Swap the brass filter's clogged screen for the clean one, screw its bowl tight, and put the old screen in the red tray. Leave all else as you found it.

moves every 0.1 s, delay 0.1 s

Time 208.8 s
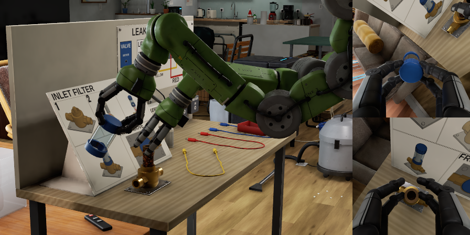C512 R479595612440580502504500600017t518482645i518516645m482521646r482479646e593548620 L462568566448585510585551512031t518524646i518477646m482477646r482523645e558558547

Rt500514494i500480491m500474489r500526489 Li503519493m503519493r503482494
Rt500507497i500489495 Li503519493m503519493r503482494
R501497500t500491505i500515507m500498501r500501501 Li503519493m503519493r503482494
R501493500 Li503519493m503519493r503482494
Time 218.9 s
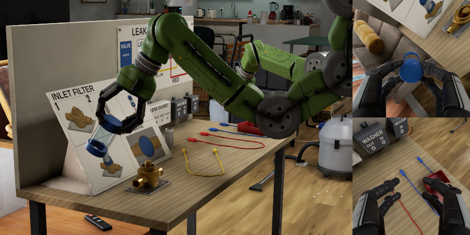C512 R553593758476581554592500540048t518468647i518532647m482531646r482468646e613547662 L463568567448585510585551512032t518524645i518477645m482477646r482523645e557559547

R455499468499490500500 Li503518494m503519493r503482494
R455499469500491501500 Li503518494m503519493r503482494
R455499469500491501500 Li503518494m503519493r503482494
R455499469500490501500 Li503518494m503519493r503482494
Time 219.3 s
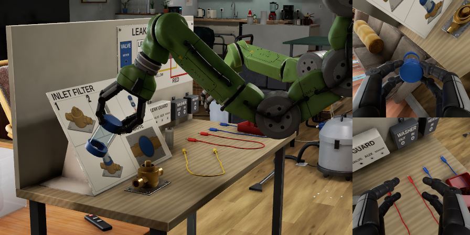C512 R533593745470581550585500552048t518468647i518532647m482531646r482468646e607546659 L463568567448585510585551512032t518524645i518477645m482477646r482523645e557559547

R455498469500490501500 Li503518494m503519493r503482494
R456499468500491501500 Li503518494m503519493r503482494
R455498469501491501500 Li503518494m503519493r503482494
R456499469501491501500 Li503518494m503519493r503482494
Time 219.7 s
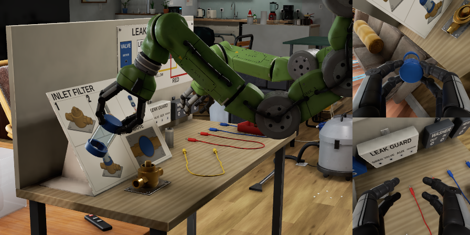C512 R514593733463581546578500563048t518468647i518532647m482531646r482468646e599545657 L463568566448585510585551512032t518524645i518477645m482477646r482523645e557559547

R459498471501491502500 Li503518494m503519493r503482494
R464499474501492502500 Li503518494m503519493r503482494
R473498481501494501500 Li503518494m503519493r503482494
R483499488500496501500 Li503518494m503519493r503482494
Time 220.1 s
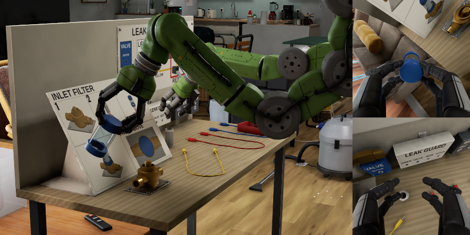C512 R496593721457579542570500572048t518468647i518532647m482531646r482468646e591542655 L462568566448585510585551512032t518524645i518477645m482477646r482523645e557559547

R493499494 Li503518494m503519493r503482494
Li503518494m503519493r503482494
Li503518494m503519493r503482494
Li503518494m503519493r503482494
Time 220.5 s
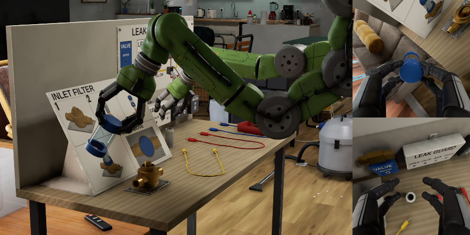C512 R493593719455579541568500573048t518468647i518532647m482531646r482468646e588541655 L462568566448585510585551512032t518524645i518477645m482477646r482523645e557559547

R501499500 Li503518494m503519493r503482494
Li503518494m503519493r503482494
R501501499t500502500i500497500m500498500r500503500 Li503518494m503519493r503482494
R502506498t500506499i500491499m500492499r500508499 Li503518494m503519493r503482494
R502513497t500501500i500499500m500500501r500500501 Li503518494m503519493r503482494
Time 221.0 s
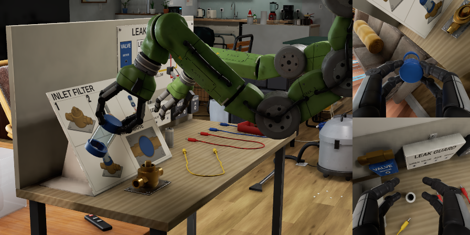C512 R493593719455579541568500573045t518469647i518531647m482531646r482469646e588541655 L462568566448585510585551512032t518524645i518477645m482477646r482523645e557559547

R503520497500499500500m500502501r500498501 Li503518494m503519493r503482494
R502523497 Li503518494m503519493r503482494
R502523498 Li503518494m503519493r503482494
R501518499t500499500i500501500 Li503518494m503519493r503482494
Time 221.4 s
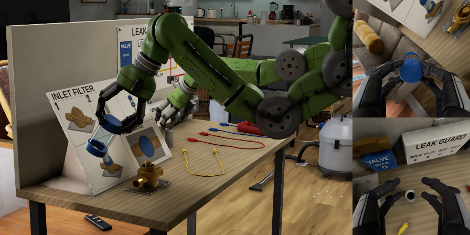C512 R493603718455579541567500574044t518470647i518530646m482531647r482469647e589544654 L463568566448585510585551512032t518524645i518477645m482477646r482523645e557559547

R501512500 Li503518494m503519493r503482494
R501506500 Lt500486495i503518494m503519493r503482494
Li503518494m503519493r503482494
R502499499 Li503518494m503519493r503482494
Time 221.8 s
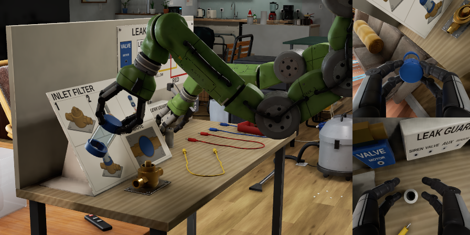C512 R493607718455579541567500574045t518469647i518531646m482531647r482469647e588545654 L462568566448585510585551512032t518524645i518477645m482477646r482523645e557559547

Li503518494m503519493r503482494
Li503518494m503519493r503482494
Li503518494m503519493r503482494
Li503518494m503519493r503482494
R502499501 Li503518494m503519493r503482494
Li503518494m503519493r503482494
Li503518494m503519493r503482494
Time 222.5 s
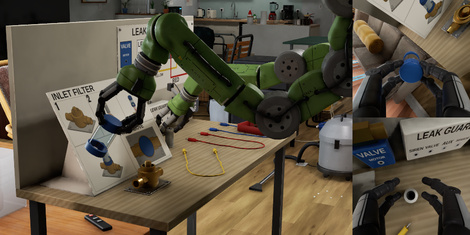C512 R494607718455579541567500574045t518469647i518531646m482531647r482469647e588545654 L462568566448585510585551512031t518524645i518477645m482477646r482523645e557559547

Li503518494m503519493r503482494
Li503518494m503519493r503482494
Rt500503500i500497500m500497500r500503500 Li503518494m503519493r503482494
Rt500508500i500492500m500491500r500509500 Li503518494m503519493r503482494
Rt500512500i500488500m500488500r500512500 Li503518494m503519493r503482494
Rt500505499i500493499m500493498r500507498 Li503518494m503519493r503482494
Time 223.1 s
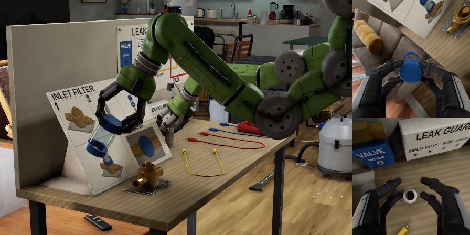C512 R494607718455579541567500574035t518475647i518526647m482525647r482475647e589545654 L462568566448585510585551512031t518524645i518477645m482477646r482523645e557559547

Rt500501500i500499500m500498500r500502500 Li503518494m503519493r503482494
Rt500501500i500499500m500499500r500501500 Li503518494m503519493r503482494
Rt500508498i500490497m500489497r500512497 Li503518494m503519493r503482494
Rt500515495i500480493m500479492r500522492 Li503518494m503519493r503482494
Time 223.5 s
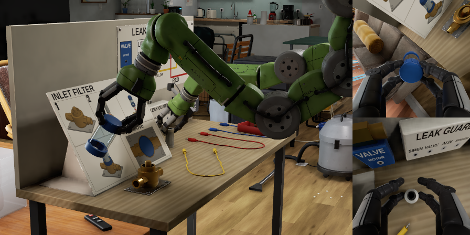C512 R494607718455579541567500574021t518481646i518519646m482521646r482479647e589545654 L462568566448585510585551512031t518524645i518477645m482477646r482523645e557559547

Rt500517493i500476489m500473488r500527488 Li503518494m503519493r503482494
Rt500510496i500484493m500474489 Li503518494m503519493r503482494
Rt500490505i500514507m500498501r500501501 Li503518494m503519493r503482494
R501495499i500515507 Li503518494m503519493r503482494
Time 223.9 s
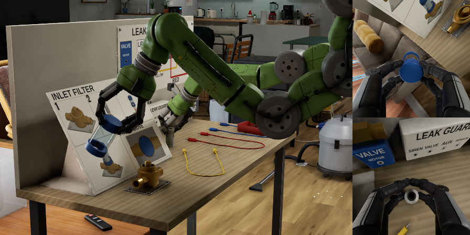C512 R494607718455579541567500574000t518492642i518504640m482520646r482481646e589545654 L462568566448585510585551512031t518524645i518477645m482477646r482523645e557559547

R501490499i500513505r500502500 Li503518494m503519493r503482494
R501481500m500496499 Li503518494m503519493r503482494
R502475500t500499500r500504499 Li503518494m503519493r503482494
R501475500m500495499r500505499 Li503518494m503519493r503482494
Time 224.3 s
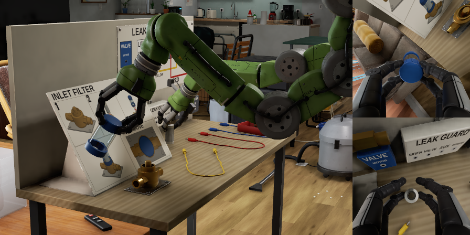C512 R494600718455579541567500574020t518482647i518518647m482521647r482479648e589544654 L462568566448585510585551512031t518524645i518477645m482477646r482523645e557559547

R501483499r500505498 Li503518494m503519493r503482494
R501490500m500494499r500506498 Li503518494m503519493r503482494
R501496500m500494498r500506498 Li503518494m503519493r503482494
Rm500493498r500506498 Li503518494m503519493r503482494
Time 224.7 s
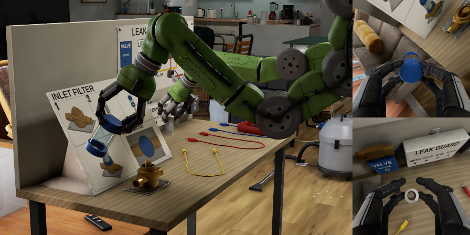C512 R494596718455579541567500574020t518482647i518518647m482521648r482479647e589543654 L462568566448585510585551512031t518524645i518477645m482477646r482523645e557559547

Rr500507498 Li503518494m503519493r503482494
Rm500492498 Li503518494m503519493r503482494
R502498499m500492497 Li503518494m503519493r503482494
R503495494500499500500r500508498 Li503518494m503519493r503482494
R505491488500498500500m500491497 Li503518494m503519493r503482494
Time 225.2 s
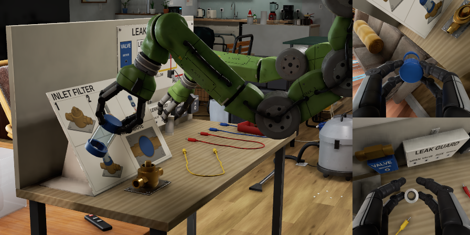C512 R494595718455579541567500574020t518482647i518518647m482520647r482479647e589543654 L462568566448585510585551512031t518524645i518477645m482477646r482523645e557559547

R509484478500497500500r500509497e512501488 Li503518494m503519493r503482494e499501501
R512477468500495500500 Li503518494m503519493r503482494
R512473460500494500500m500491497r500510497 Li503518494m503519493r503482494
R511472456500493500500r500510497 Li503518494m503519493r503482494
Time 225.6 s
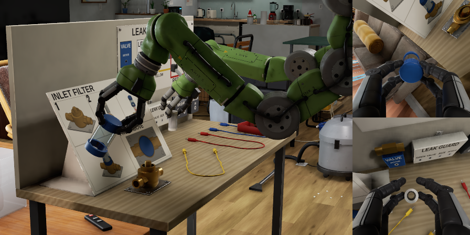C512 R498587705452579538562500578020t518482647i518518647m482520647r482479647e597545647 L463568566448585510585551512031t518524645i518477645m482477646r482523645e557559547

R507473453500491500500m500490497 Li503518494m503519493r503482494
R503476452500490499500r500511497 Li503518494m503519493r503482494
R498482450499489499500 Li503518494m503519493r503482494
R495488448499489500500m500489496r500512496 Li503518494m503519493r503482494
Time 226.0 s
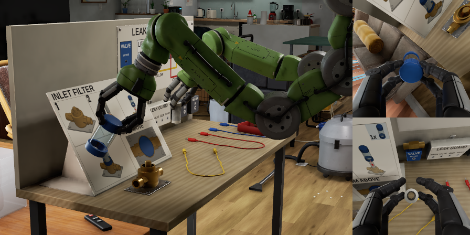C512 R499577685447579531551500586020t518482647i518518647m482520647r482480647e602545639 L463568566448585510585551512031t518524645i518477645m482477646r482523645e557559547

R494494446500489500500 Li503518494m503519493r503482494
R493498446500488500500 Li503518494m503519493r503482494
R491501446499488500500m500488496r500513496 Li503518494m503519493r503482494
R490503447499489500500 Li503518494m503519493r503482494
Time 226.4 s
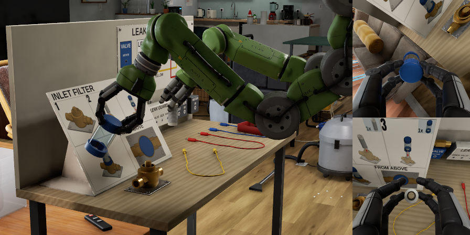C512 R495576665443579524538500592020t518482647i518518647m482520647r482480647e604546634 L462568566448585510585551512031t518524645i518477645m482477646r482523645e557559547

R488504447500489500500 Li503518494m503519493r503482494
R487505448500489500500 Li503518494m503519493r503482494
R486506449499489500500m500487496r500514495 Li503518494m503519493r503482494
R485507449499490500500 Li503518494m503519493r503482494
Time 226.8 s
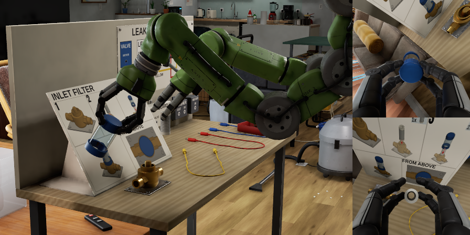C512 R489578640441579513522500598020t518482647i518518647m482520647r482480647e601546628 L462568566448585510585551512031t518524645i518477645m482477646r482523645e557559547

R484507449499490500500 Li503518494m503519493r503482494
R484507450500490500500m500486496r500515495 Li503518494m503519493r503482494
R486507456500491501500e487494488 Li503518494m503519493r503482494e499501500
R489508463499493501500 Li503518494m503519493r503482494
